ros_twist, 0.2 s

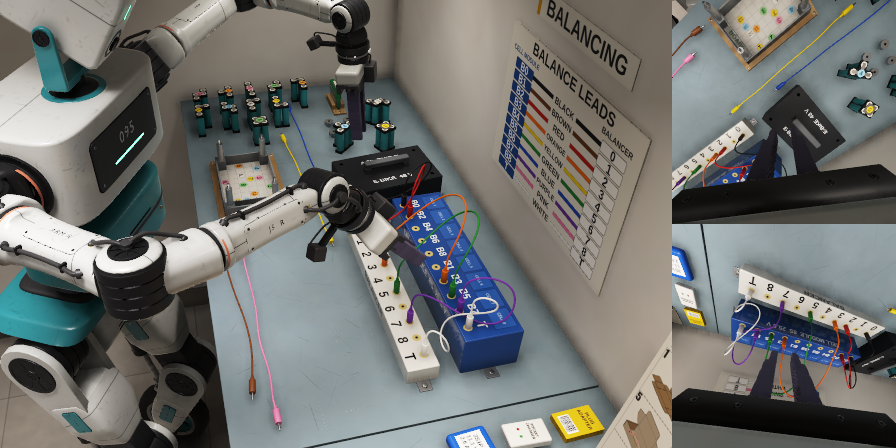R 637 27 194, 48 46 -74, -68 74 2, 24. L 458 400 191, 9 0 -100, 0 100 0, 24. Base. Camera 730 -879 982, -19 75 -63, 97 25 0

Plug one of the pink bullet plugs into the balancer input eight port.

right_twist: {linear: {x: -0.098, y: -0.151, z: -0.025}, angular: {x: -0.62, y: 0.54, z: 0.70}}
right_gripper: {position: 0.024}
left_twist: {linear: {x: 0.000, y: 0.000, z: 0.000}, angular: {x: 0.00, y: 0.00, z: 0.00}}
left_gripper: {position: 0.024}
cmd_vel: {linear: {x: 0.000, y: 0.000}, angular: {z: 0.00}}
